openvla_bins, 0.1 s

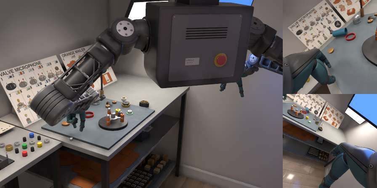R 476 -11 1624, -3 93 37, -73 -27 62, 96, tips 15 -12 123, 21 106 124, 4 106 125, -13 107 122. L -296 154 1436, -2 93 36, 74 25 -62, 18, tips 15 -24 124, 16 -70 125, 6 -44 74, -10 -40 66. Base. Camera 738, 3 -93 -37

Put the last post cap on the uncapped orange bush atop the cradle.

128 128 128 128 128 128 255 128 128 128 128 128 128 128 128 128 128 128 128 122 132 125 129 117 123 48 128 128 128 128 128 128 128 128 128 128 128 128 128 128 128
